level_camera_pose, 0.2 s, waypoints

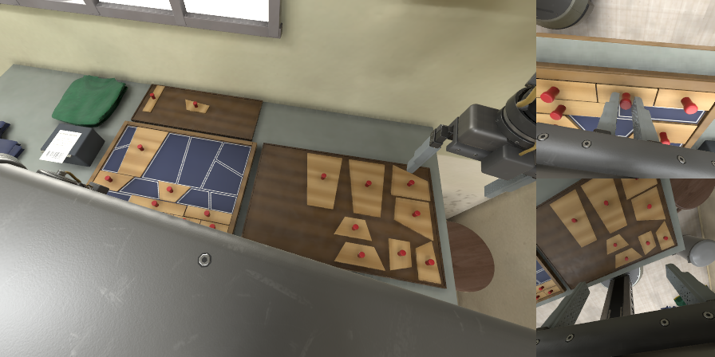R 296 342 180, 0 100 0, 93 0 -37, 110. L -442 663 248, 7 98 19, -94 0 35, 20. Base. Camera 703, 0 89 46, 100 0 0
R574585295500600500593500463110 L390666312507598519406500535020 B500500500

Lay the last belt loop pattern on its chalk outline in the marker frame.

L390666312507598519406500535026
